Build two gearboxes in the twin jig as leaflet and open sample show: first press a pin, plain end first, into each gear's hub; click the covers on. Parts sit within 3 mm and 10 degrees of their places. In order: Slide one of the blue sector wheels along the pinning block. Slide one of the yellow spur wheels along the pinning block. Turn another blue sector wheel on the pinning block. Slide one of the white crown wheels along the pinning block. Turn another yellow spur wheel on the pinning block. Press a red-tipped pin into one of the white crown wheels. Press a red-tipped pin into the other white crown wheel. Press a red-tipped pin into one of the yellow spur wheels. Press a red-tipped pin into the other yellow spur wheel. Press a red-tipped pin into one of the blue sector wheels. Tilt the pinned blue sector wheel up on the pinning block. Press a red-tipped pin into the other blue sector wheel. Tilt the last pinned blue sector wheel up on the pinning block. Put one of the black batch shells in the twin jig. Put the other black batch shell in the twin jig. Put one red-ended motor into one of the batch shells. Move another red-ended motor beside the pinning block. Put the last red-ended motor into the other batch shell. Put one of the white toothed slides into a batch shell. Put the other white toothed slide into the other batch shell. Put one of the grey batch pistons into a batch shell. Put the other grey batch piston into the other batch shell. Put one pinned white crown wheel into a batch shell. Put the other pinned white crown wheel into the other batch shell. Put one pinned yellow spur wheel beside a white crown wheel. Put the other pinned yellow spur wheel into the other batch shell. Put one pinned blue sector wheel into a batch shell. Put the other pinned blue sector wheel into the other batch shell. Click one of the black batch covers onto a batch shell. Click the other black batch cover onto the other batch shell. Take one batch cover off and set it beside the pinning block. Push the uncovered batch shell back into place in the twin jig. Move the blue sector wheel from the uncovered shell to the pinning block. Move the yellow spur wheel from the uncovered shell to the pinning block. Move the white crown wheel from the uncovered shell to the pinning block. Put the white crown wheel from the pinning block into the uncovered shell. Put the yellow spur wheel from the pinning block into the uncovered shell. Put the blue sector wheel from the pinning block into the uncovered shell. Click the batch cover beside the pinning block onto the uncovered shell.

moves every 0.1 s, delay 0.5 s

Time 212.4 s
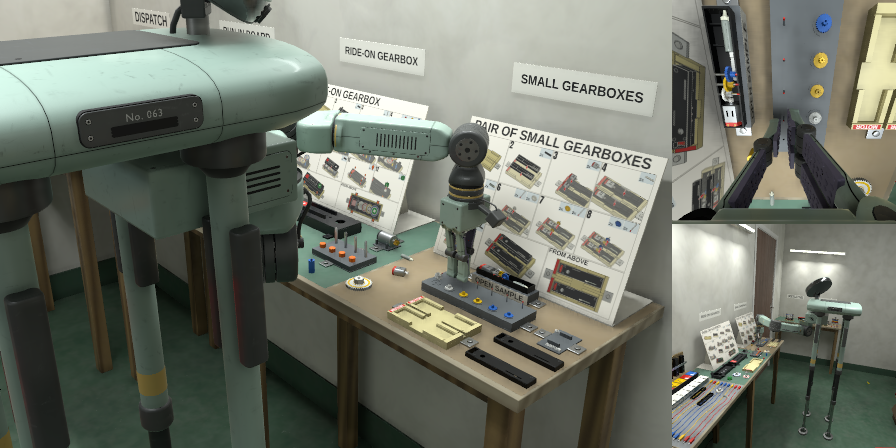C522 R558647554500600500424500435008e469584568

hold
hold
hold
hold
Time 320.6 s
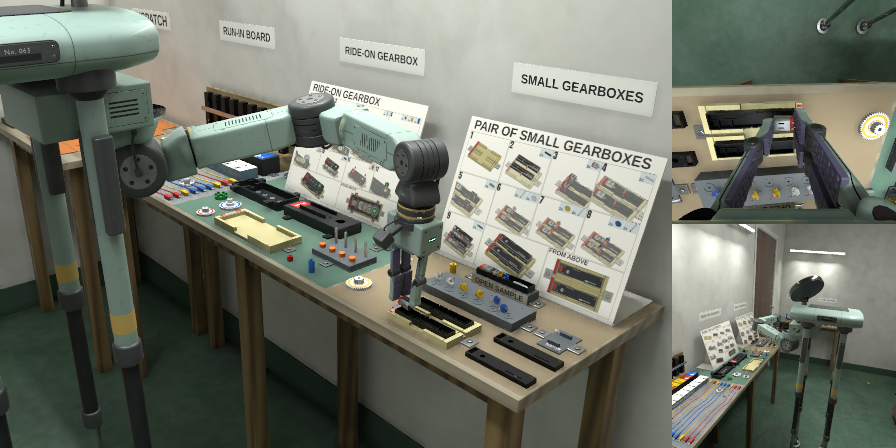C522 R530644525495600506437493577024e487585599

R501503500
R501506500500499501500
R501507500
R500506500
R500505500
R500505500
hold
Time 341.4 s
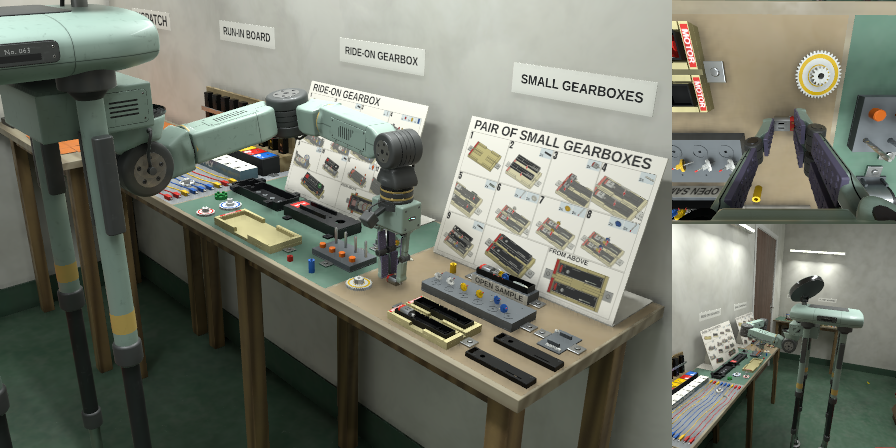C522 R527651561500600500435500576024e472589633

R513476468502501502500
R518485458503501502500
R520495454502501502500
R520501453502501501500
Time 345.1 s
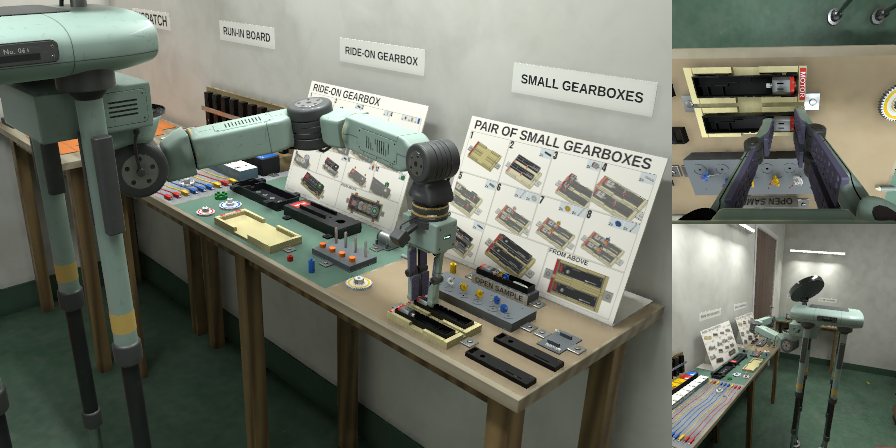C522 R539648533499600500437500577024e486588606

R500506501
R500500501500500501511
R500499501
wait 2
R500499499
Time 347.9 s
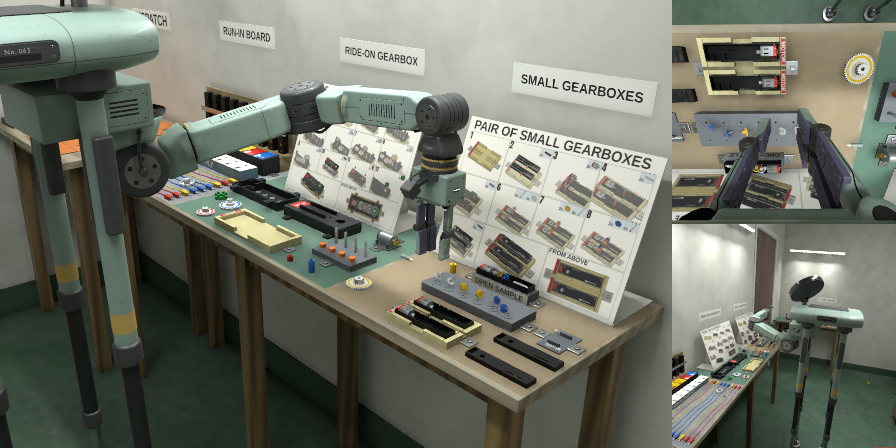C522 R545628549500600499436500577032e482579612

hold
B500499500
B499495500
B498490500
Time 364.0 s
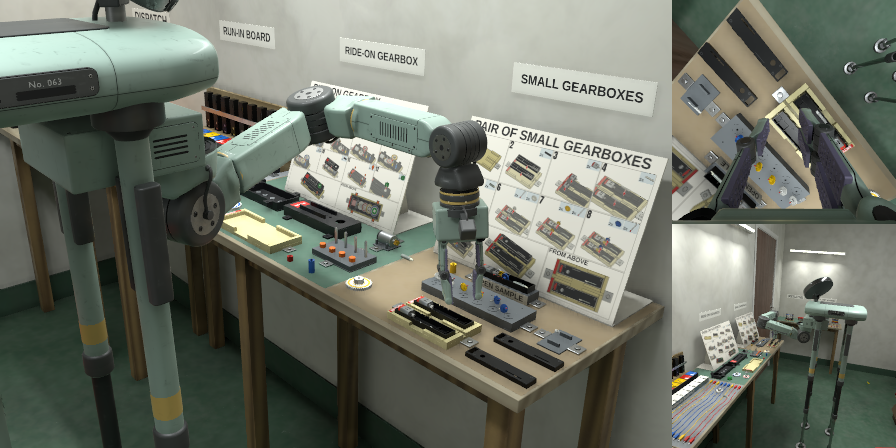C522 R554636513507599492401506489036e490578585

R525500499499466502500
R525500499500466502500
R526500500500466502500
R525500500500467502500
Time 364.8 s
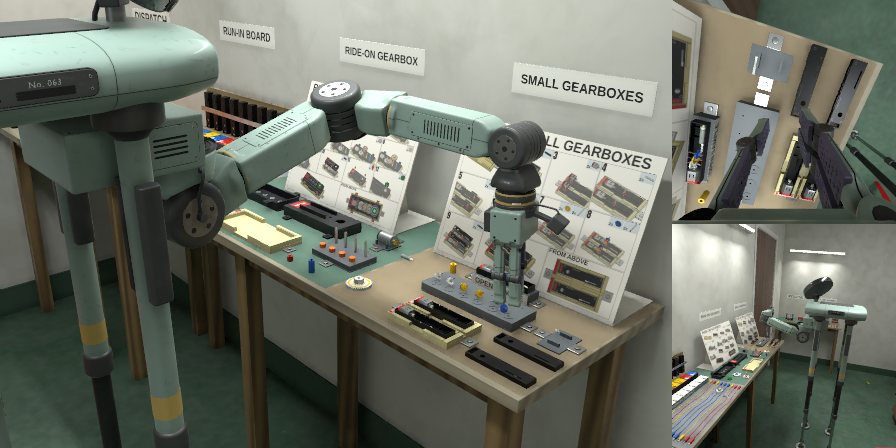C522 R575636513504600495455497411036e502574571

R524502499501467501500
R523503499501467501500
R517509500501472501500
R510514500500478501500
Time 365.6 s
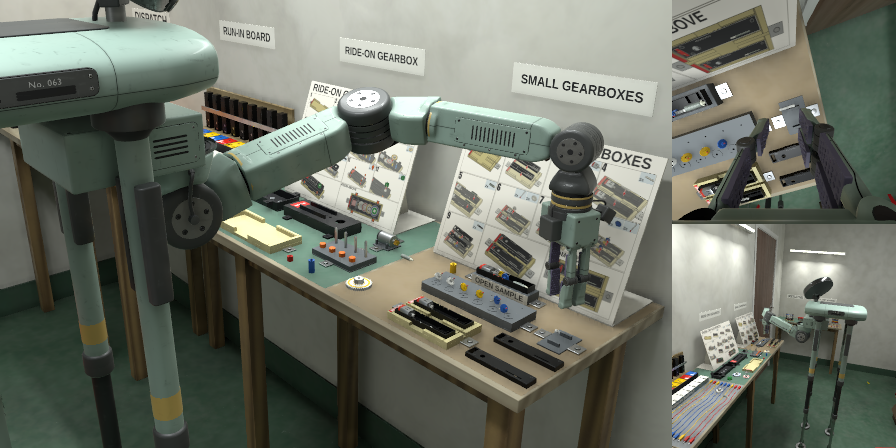C522 R595637512501600498547497412036e514576553

R500500500500500500500
hold
hold
hold
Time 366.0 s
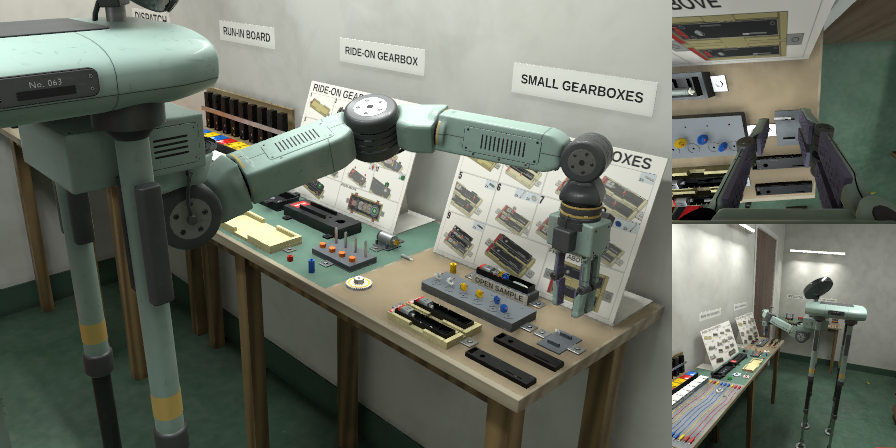C522 R597641512501600498560498420036e515577552

hold
R504509495497498497496
R508518490494497495500
R507523490493496495500
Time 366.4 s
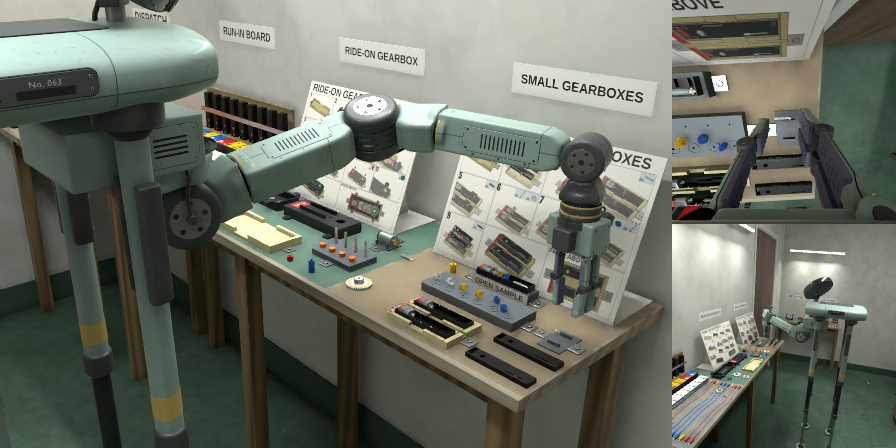C522 R597641512501600498561498420036e515577552

R504521494494497496500
R501515498
R501511499
hold
hold
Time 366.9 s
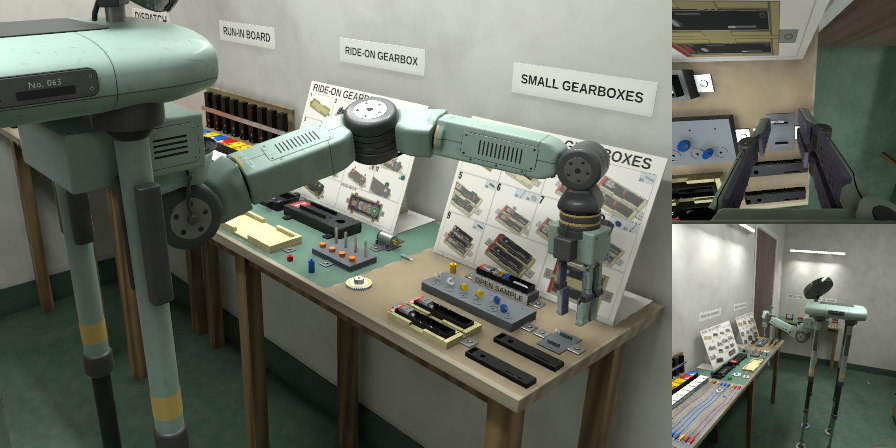C522 R599647509507599492563490423032e515580555

R501502498
R503502496
R504502495
R504502495
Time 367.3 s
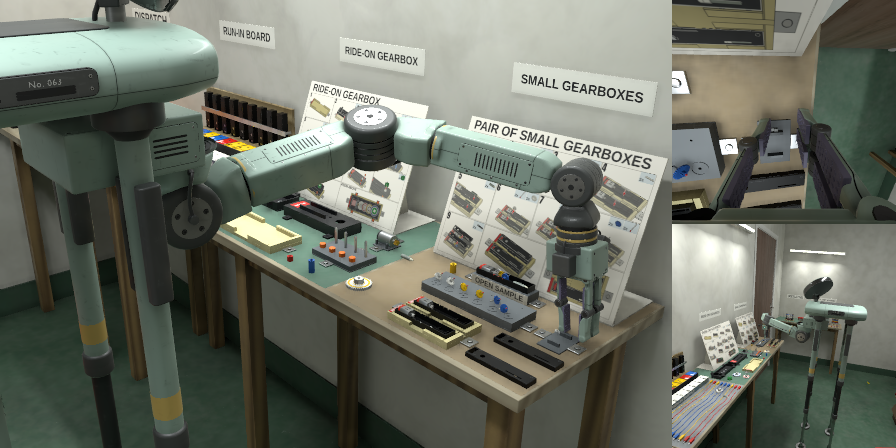C522 R600651509509599489564486424032e514583556

R503502497
hold
hold
R500500500
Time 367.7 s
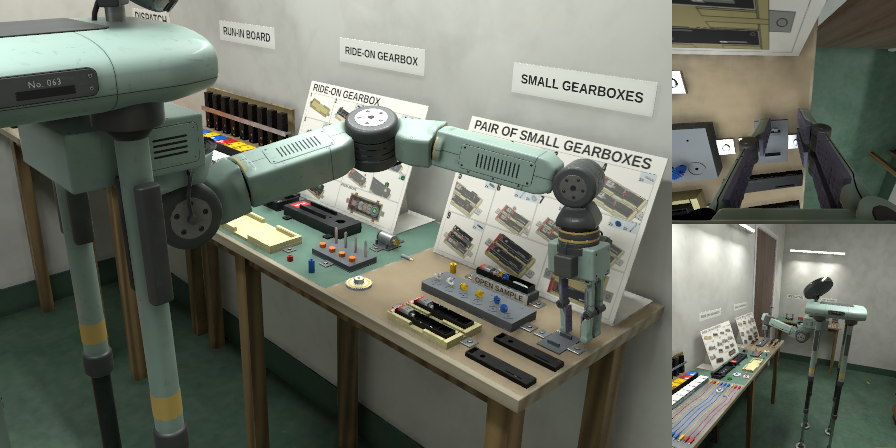C522 R601651508508599490564487424033e515583555

R500497500
R500494500
R500494500
hold
hold
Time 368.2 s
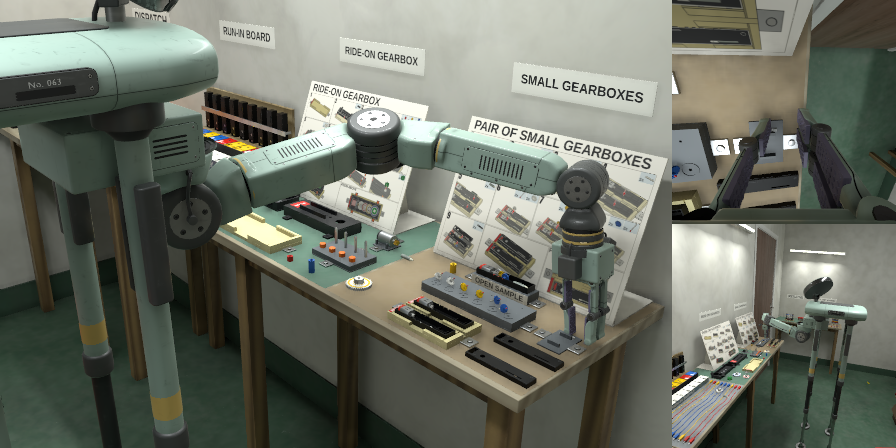C522 R601651507508599490564487424032e516583554

hold
R500492501500500500504
R499484503501499500500
R496478509504499503500
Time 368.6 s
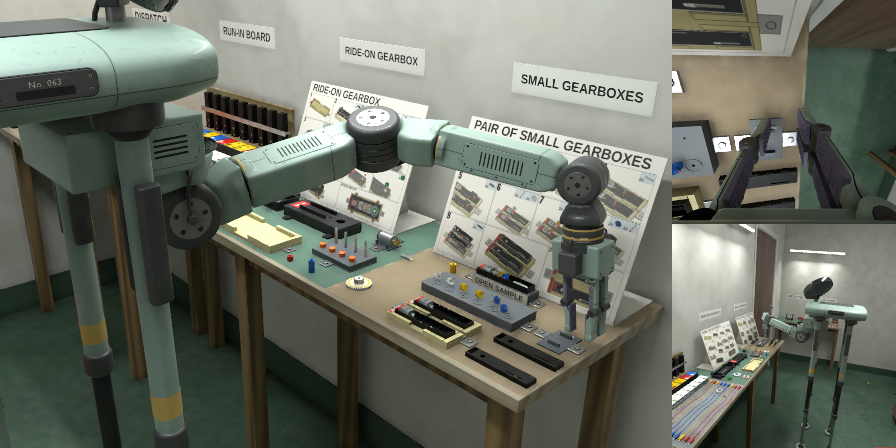C522 R601649507509599489564486424032e516583554

R494479513506500505500
R496487511505500505500
R498498507504500503500
R499503504502500502500
hold
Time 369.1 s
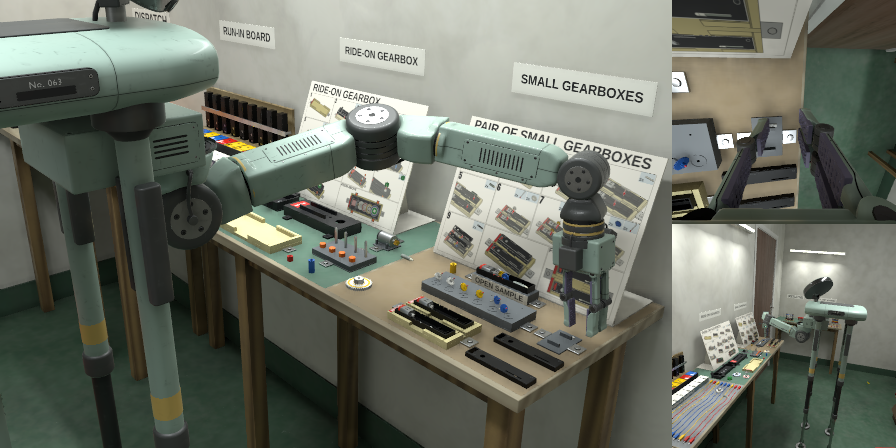C522 R601645508509599491564487425036e515580553

hold
hold
hold
hold
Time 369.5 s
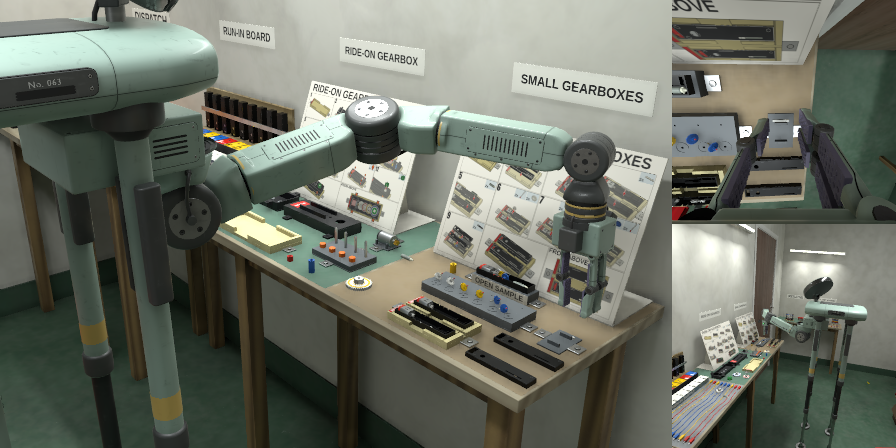C522 R599641512503600497565496424036e516578551

hold
R498508498500501500496
R496515496
R496520496501500501500
R498519497501500501500
R499516498
R500512499
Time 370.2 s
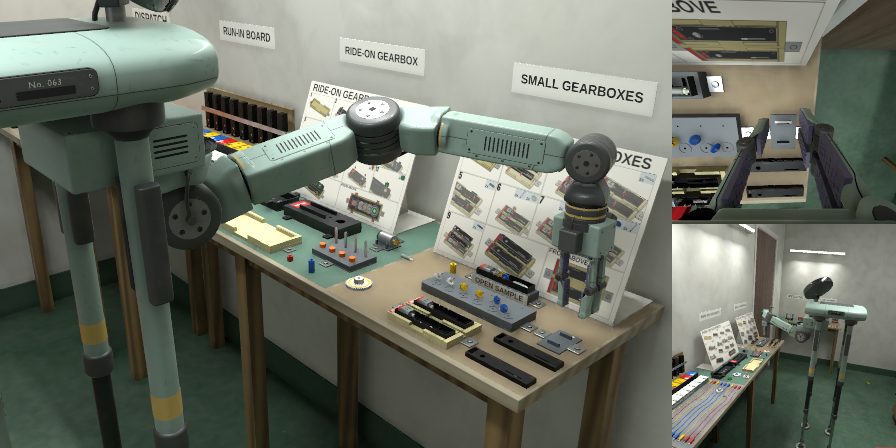C522 R599641512502600497565497424036e516578551

R500509500
R500507500
hold
hold
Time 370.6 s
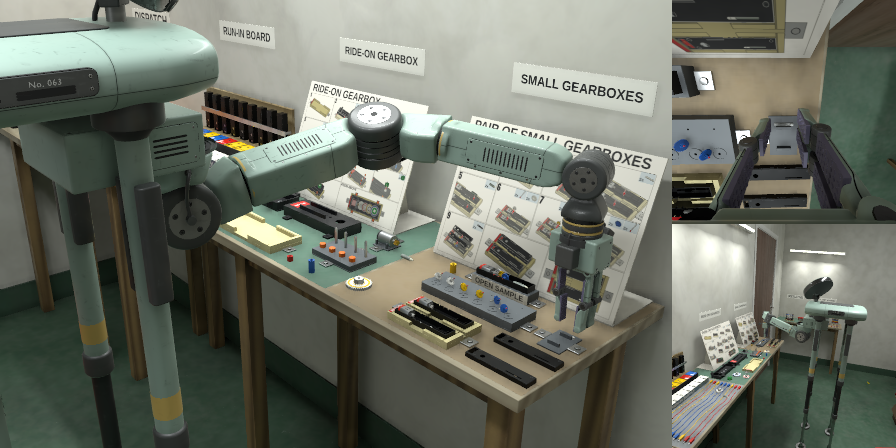C522 R598649510501600498564498423032e516582551

R500501500500500500490
hold
hold
hold
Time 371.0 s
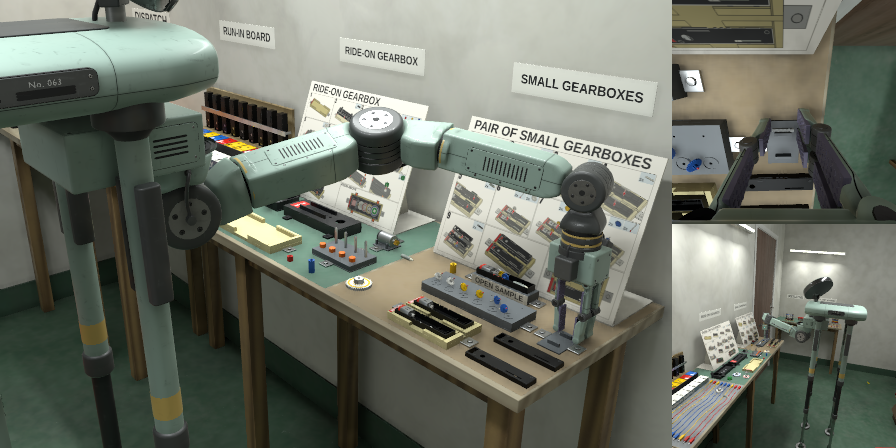C522 R598652510501600498564498423032e517583551

hold
hold
hold
hold
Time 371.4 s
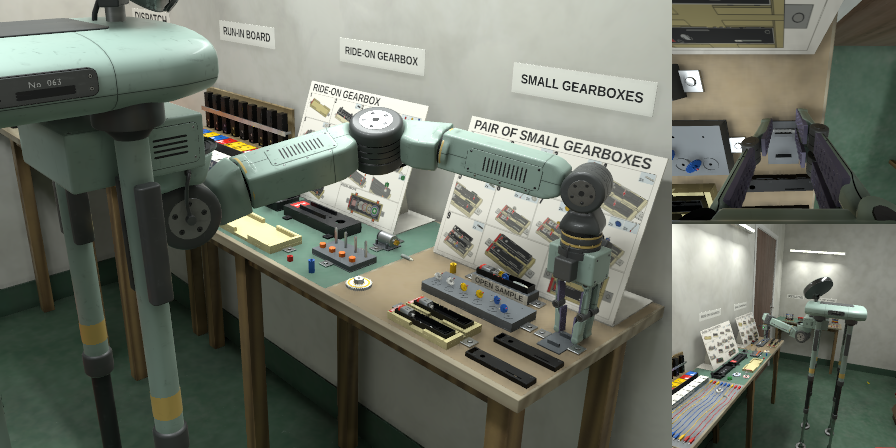C522 R598652510501600498564498423028e517583551

R499488500
R495476501499500499500
R482467505498500498500
R468468509496500497500
R457477512495500497500
R452490513495500497500e461489549
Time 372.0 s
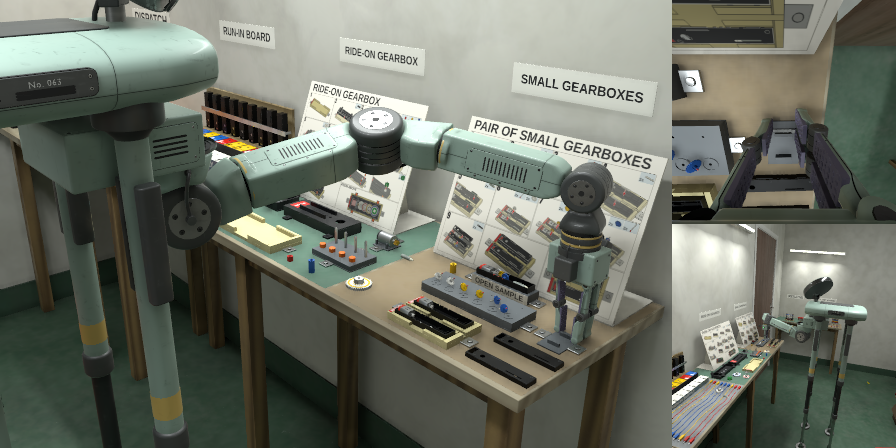C522 R598651510501600498564498423027e516582552

R449498513495500497500e460501549
R448500514495500497500e457502546
R447500514495500498500
R448501514495500498500
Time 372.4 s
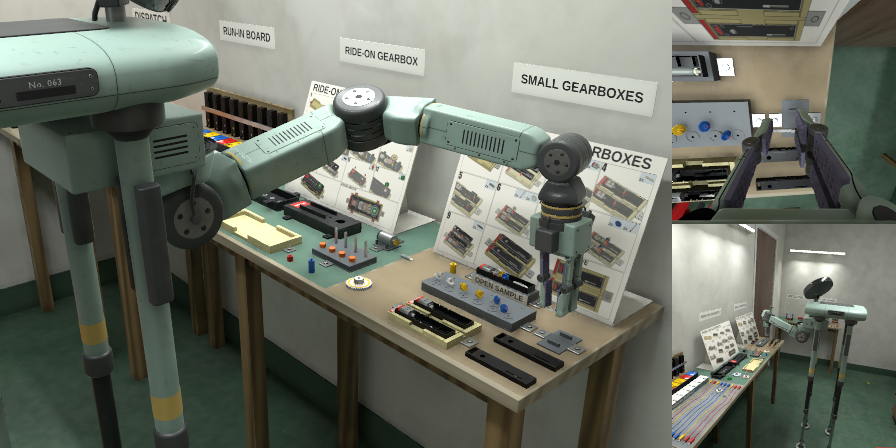C522 R586639513506600494564491424027e506572565

R451507513495499497500
R456513512495499497500
R472517507496500499500
R487519503
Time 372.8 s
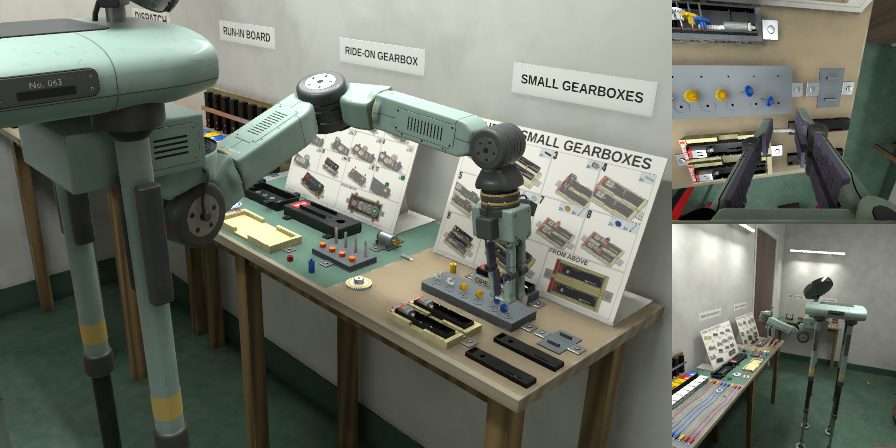C522 R565638519512599488563483424027e488571584

R496513501499500500500
R499505500
hold
hold
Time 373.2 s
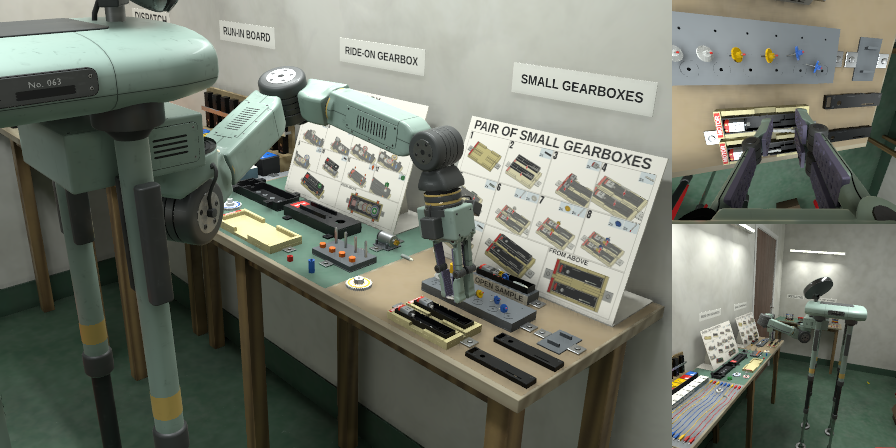C522 R548643524516597482563476426027e471572595

hold
hold
hold
R500501499500501501500
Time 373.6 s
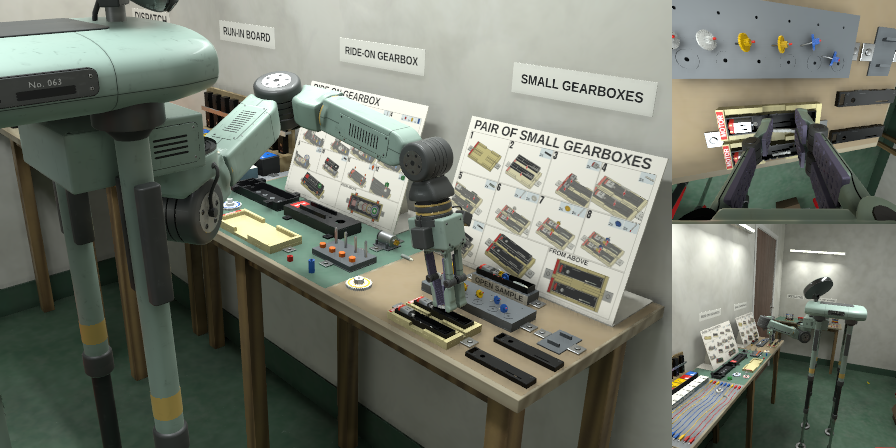C522 R547646524516597481563475427027e470574596

R500503499
R500504499
R501503500500501500500
R500503500
R500505500
R500505500
R500504500
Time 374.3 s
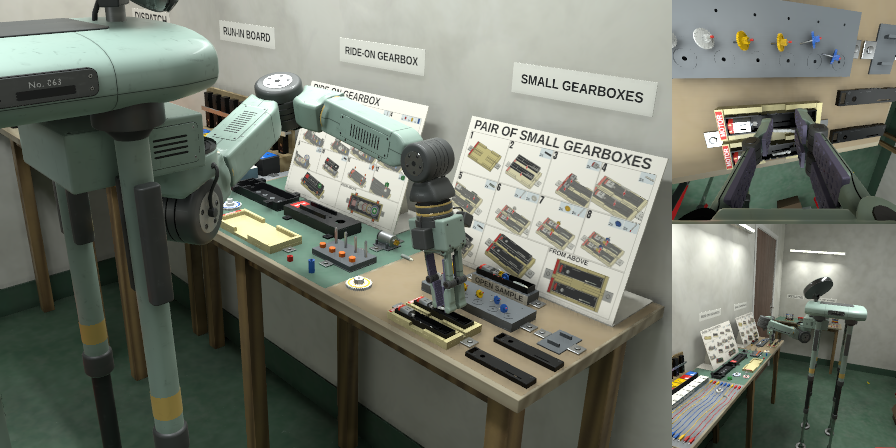C522 R547647523515597481563476426027e471575595

hold
R500501500
hold
hold
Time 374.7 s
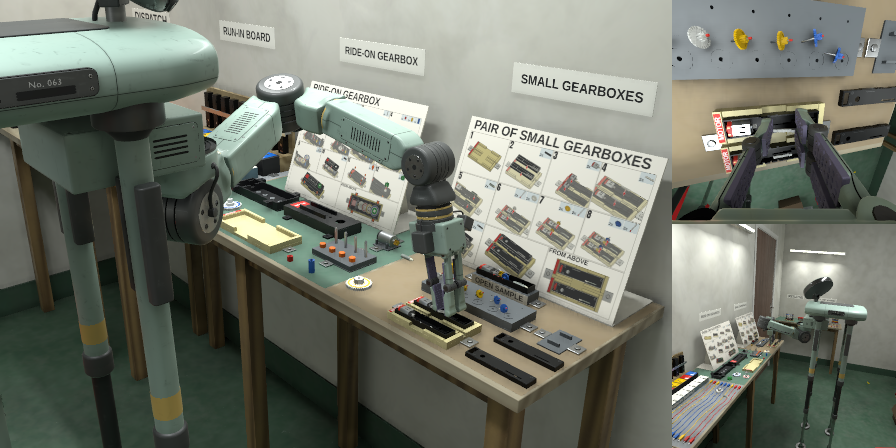C522 R547649523515597481562476425027e472576596

R500500500500500500510
R500500500500500500505
hold
hold
hold
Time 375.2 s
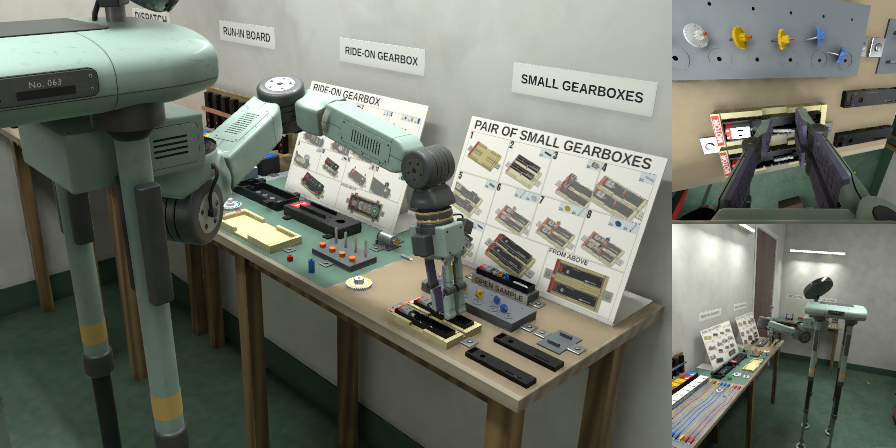C522 R547649523515597481562476425027e472576596

R500496500
R500492500
R500487500
R500486500
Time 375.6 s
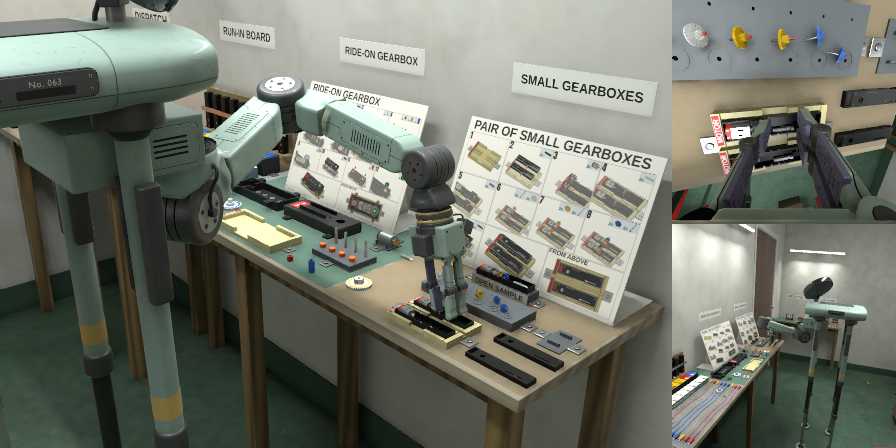C522 R547649523515597481562476425032e472576596

R500487501
R500491500
hold
hold
hold
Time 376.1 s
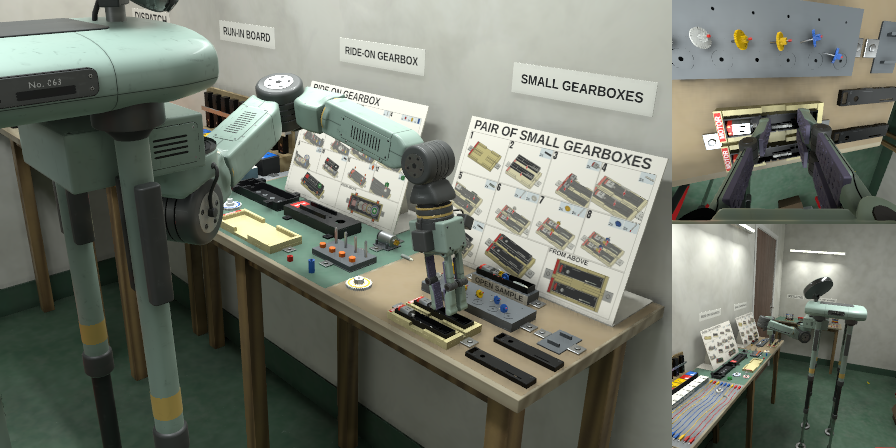C522 R547645523515597480562476425032e471574595

R500492507503513498508
R499485513506525497500
R498483519507532496500
R498487522507533497500
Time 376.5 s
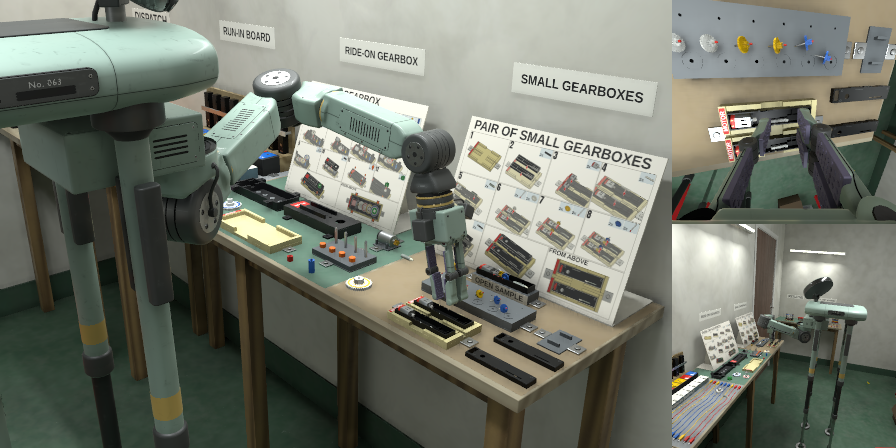C522 R547642523515597480562476425032e470573595

R498492525507533497500
R498496526507534497500
R498498527507534497500
R498499527506535498500
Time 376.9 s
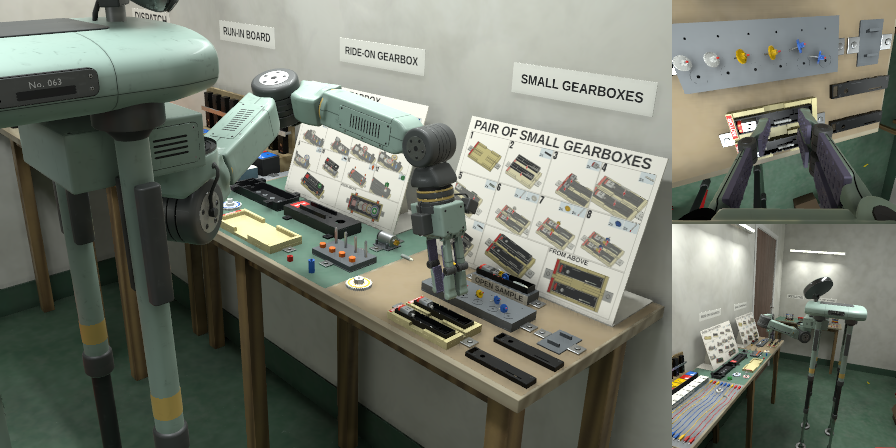C522 R546638527513598483542478412040e469573596

R498500527506535499500
R498500527506534499500
R498500527506534499500
R498500527505534499500
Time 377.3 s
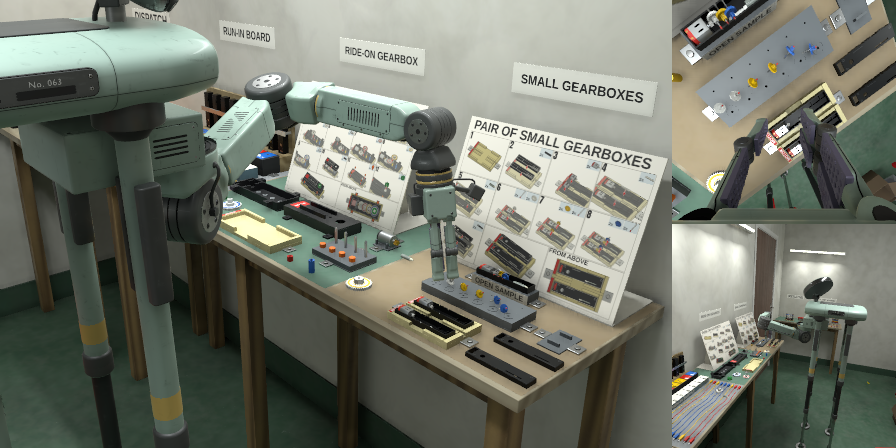C522 R546635537511598486496487401040e465576599

R497501527505534500500
R498501528505534500500
R498500527504535500500
R498500527504535501500
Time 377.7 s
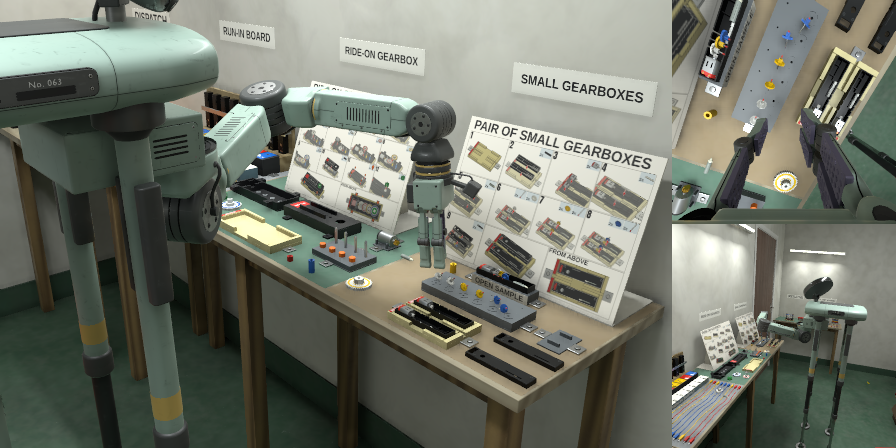C522 R544635549507599491448495415040e462580601

R497500527504535501500
R498500527504534501500
R498500526503534502500
R498500527503535502500
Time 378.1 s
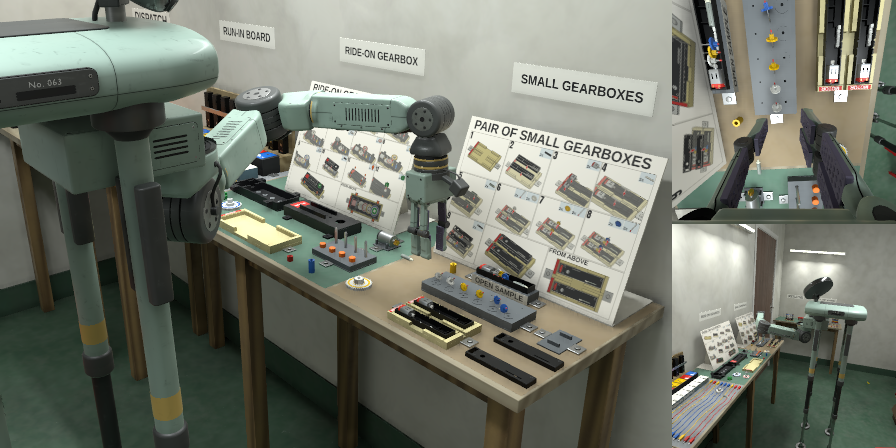C522 R544635560503600495414500449040e460583602

R498501527503534502500
R497501527503534503500
R498504525502534504500e498497500
R498507524502534504500e497492499
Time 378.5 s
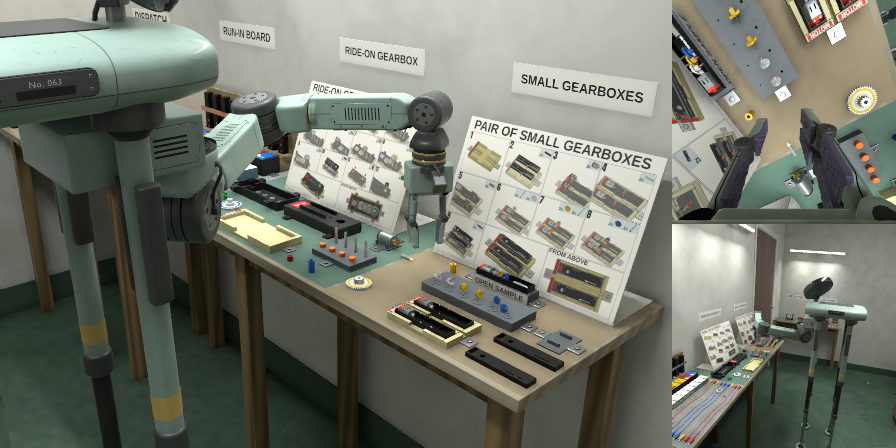C522 R543635572500600499400500497040e458585603

R498512518502529503500e497497500
R498515510501522502500e499504501
R500512503500512501500
hold
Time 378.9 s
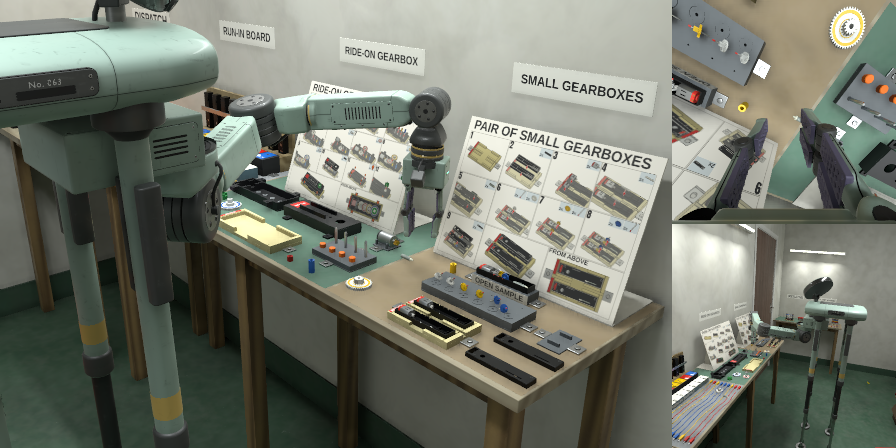C522 R542636583497600503411496545040e457586603

hold
hold
hold
hold
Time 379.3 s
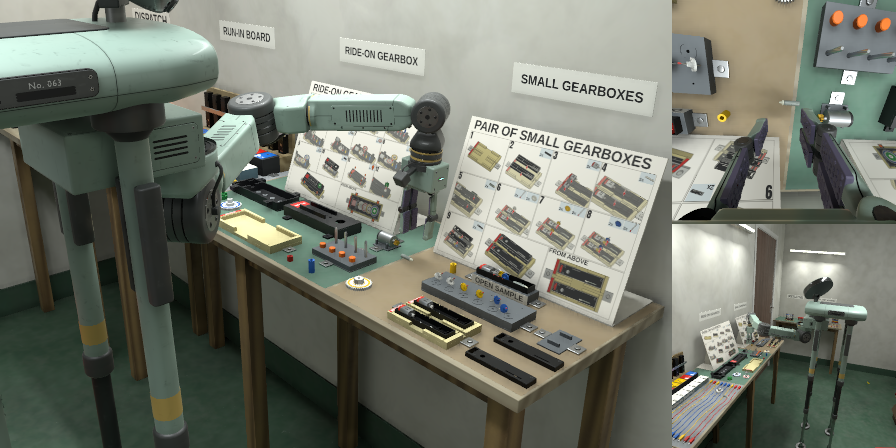C522 R541641589494600506434492574040e456586604

hold
R492507497500501500500
R484514495
R484519495
R490518498500500500500
R495516499
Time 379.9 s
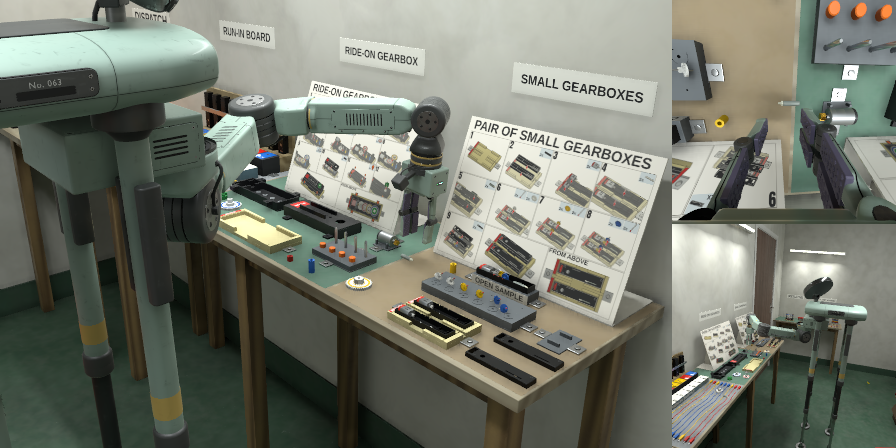C522 R541641589494600506434492575040e456586604

R498512500
R500508500
R500507500
hold
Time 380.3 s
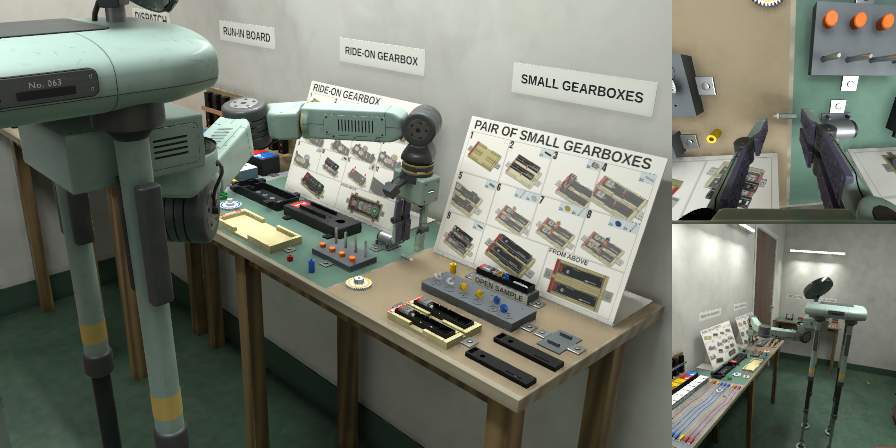C522 R536647587495600506435492576040e451589605

hold
hold
R500500501500500500489
hold
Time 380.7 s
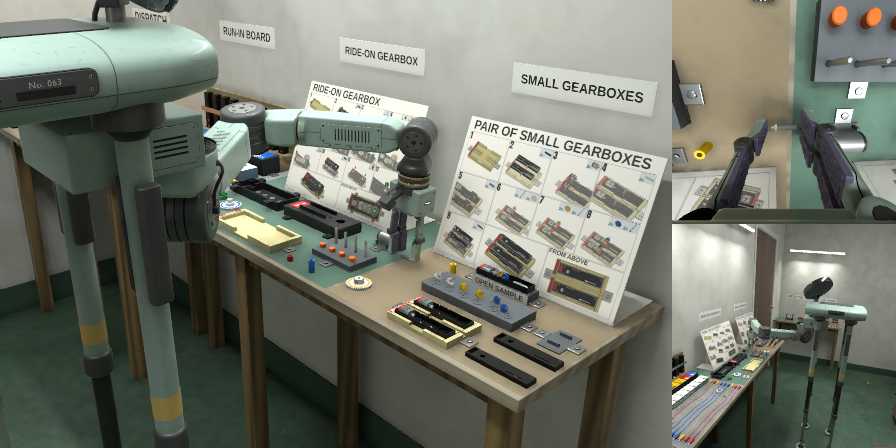C522 R535652588494600507435491576040e451591605

hold
hold
hold
R500500500500500500495
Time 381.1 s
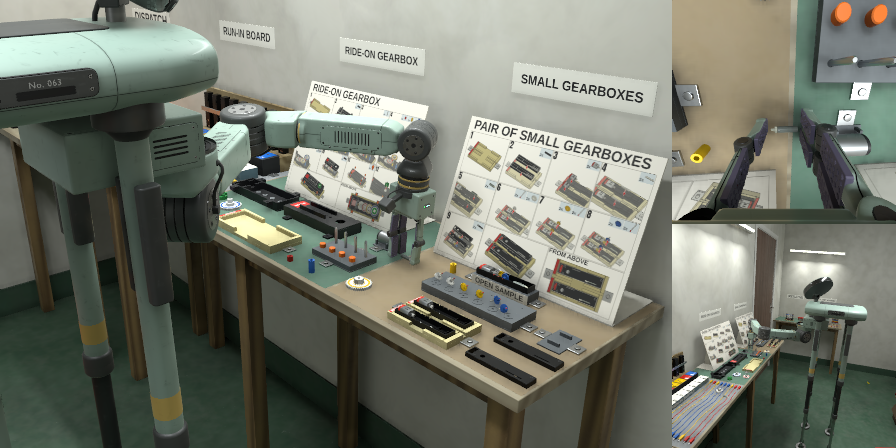C522 R535652588494600506435491576040e451591605

hold
hold
R500488498
R500475495
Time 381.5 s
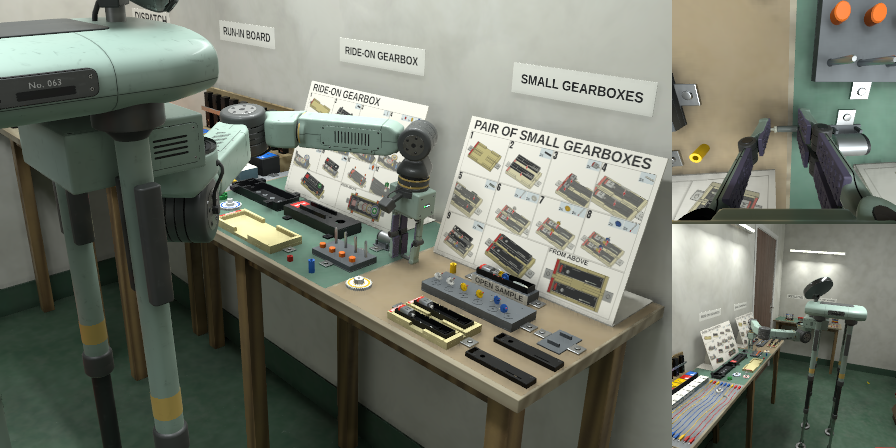C522 R535652588494600506435492576033e450591605

R501464485499500499500
R502460473
R503465463498500499500
R503473457498500499500
R504484451497500498500
R504494448
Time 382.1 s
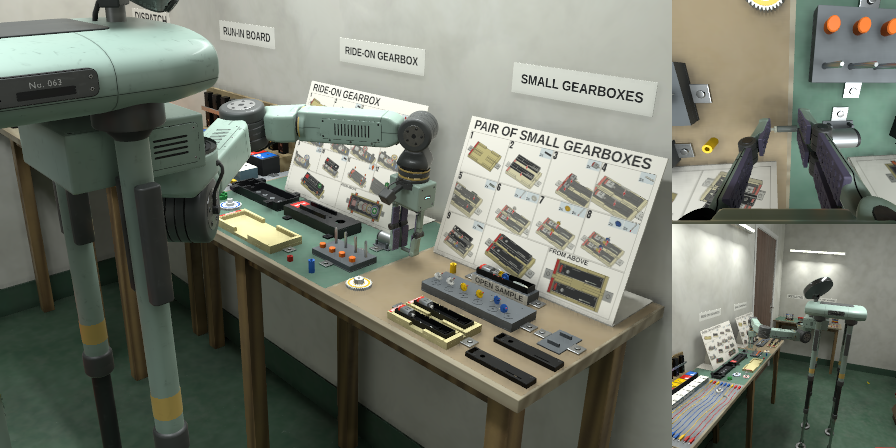C522 R535644585495600506435492576033e451587605

R504499447497501498500
R504500448
R503500447497500498500
R503500447
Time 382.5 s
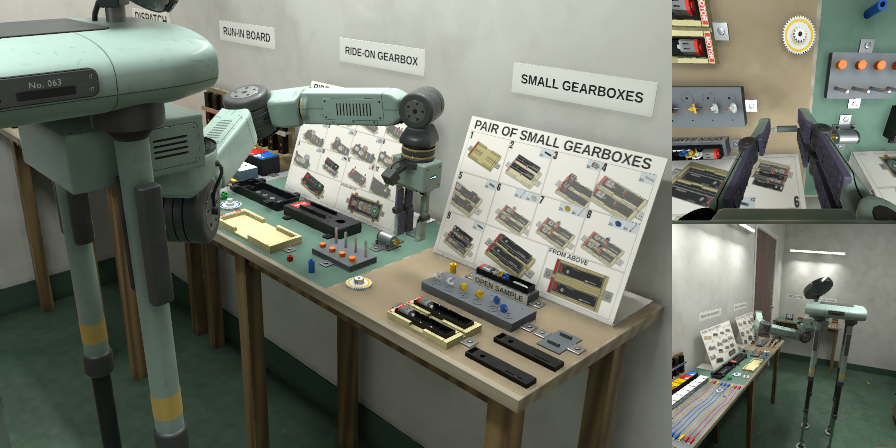C522 R536632568497600504435495576033e456581602

R504500447497500498500
R504501447
R504504447497500498500
R503509449
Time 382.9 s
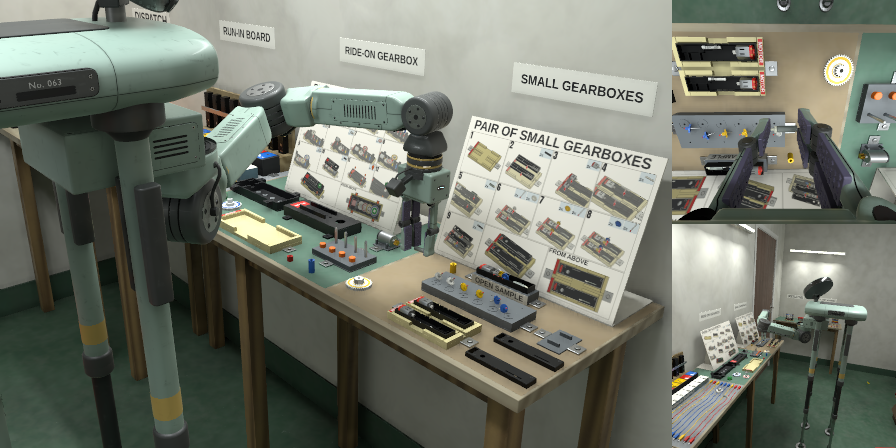C522 R538632545500600501435499576033e466579599

R503519457498500498500
R503528465498500498500
R502528478
R501522489498500499500
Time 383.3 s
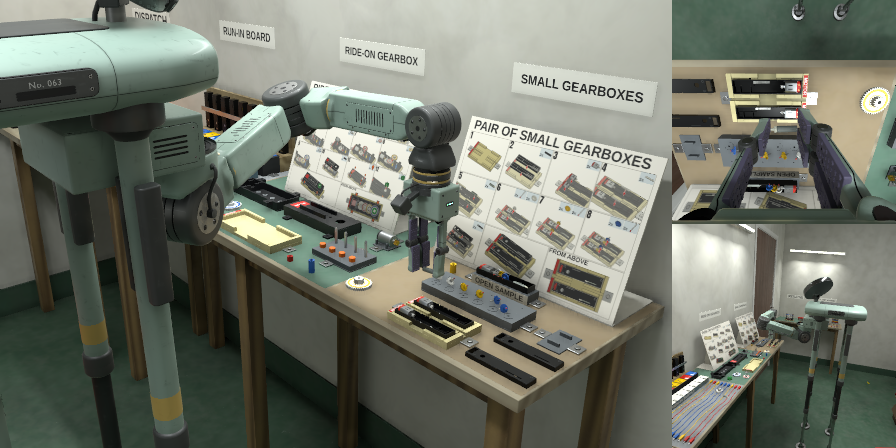C522 R539632523502600498435503576033e479578592

R500512497
hold
hold
hold
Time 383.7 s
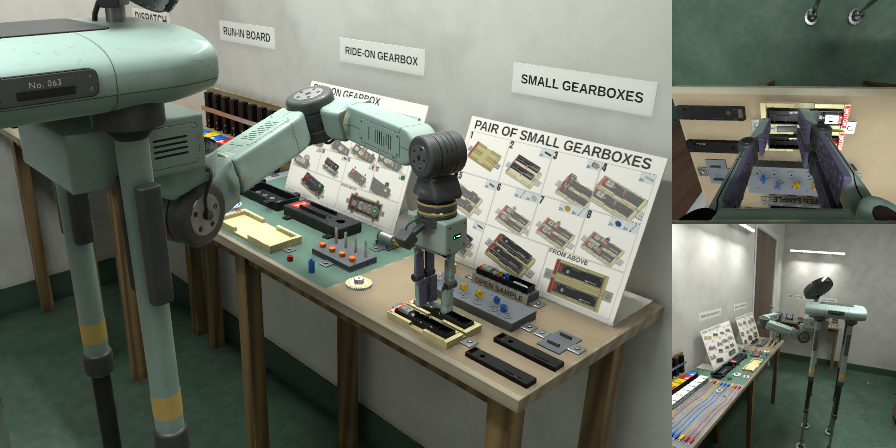C522 R541642508504600496435505576033e489581586

hold
hold
hold
hold
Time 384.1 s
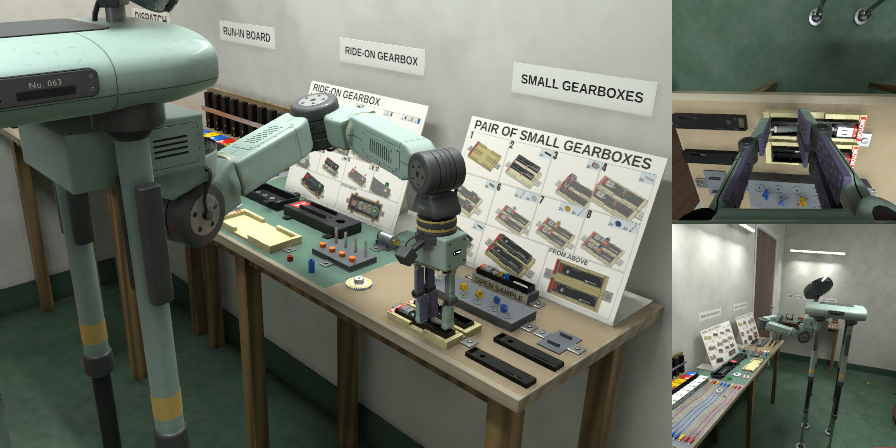C522 R541645507505600495435507576033e489583587

hold
R501505500
R501509500500499500500
R501510500
R501507500
R500504500
R499501501
hold
R499500501
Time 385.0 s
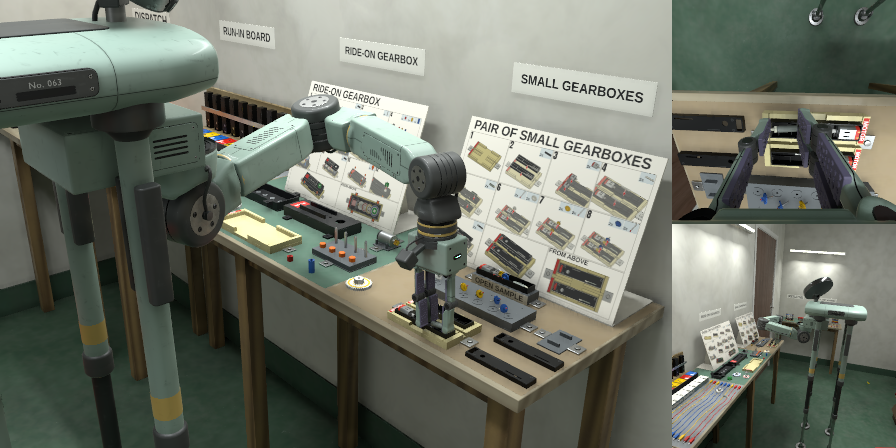C522 R541648507504600495435507575033e490584587

hold
hold
R499500501500500500510
R499500501500500500505
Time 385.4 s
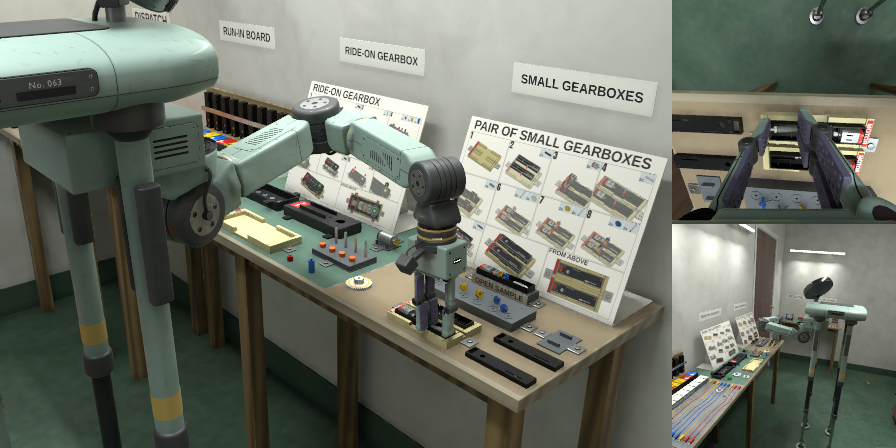C522 R541649508505600495435507575033e489584587

hold
hold
hold
R501498500
R500495500501500501500
